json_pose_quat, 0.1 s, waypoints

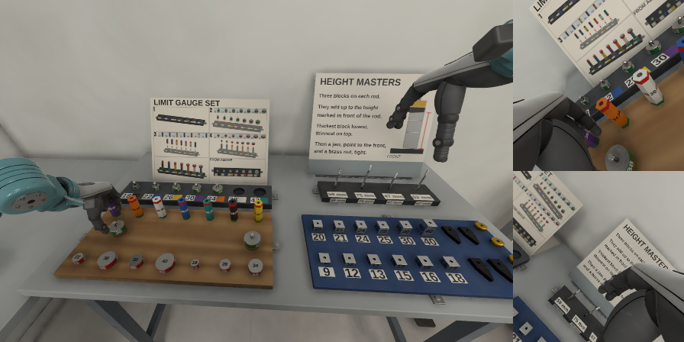R 480 -291 303, 0 0 -100, 100 0 0, 96, tips 15 -12 123, 21 106 124, 4 106 125. L 541 349 59, 0 0 -100, -100 -8 0, 38, tips 15 -10 125, 16 -83 125, 6 -43 74. Base. Camera 174 -4 462, 81 -4 -59, -5 -100 0
{"right": {"position": [0.480, -0.291, 0.303], "rotation": [0.000, 0.707, 0.707, 0.002], "gripper": 0.096, "thumb": [0.015, -0.012, 0.123], "index": [0.021, 0.106, 0.124], "middle": [0.004, 0.106, 0.125]}, "left": {"position": [0.541, 0.349, 0.059], "rotation": [0.000, -0.734, 0.679, 0.000], "gripper": 0.038, "thumb": [0.015, -0.010, 0.125], "index": [0.016, -0.083, 0.125], "middle": [0.006, -0.043, 0.074]}, "base": [0.000, 0.000, 0.000]}

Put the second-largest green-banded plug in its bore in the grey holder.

{"right": {"rotation": [0.000, 0.707, 0.707, 0.000]}, "left": {"position": [0.541, 0.349, 0.037], "gripper": 0.031, "thumb": [0.015, -0.014, 0.125], "index": [0.016, -0.078, 0.125], "middle": [0.006, -0.044, 0.073]}}
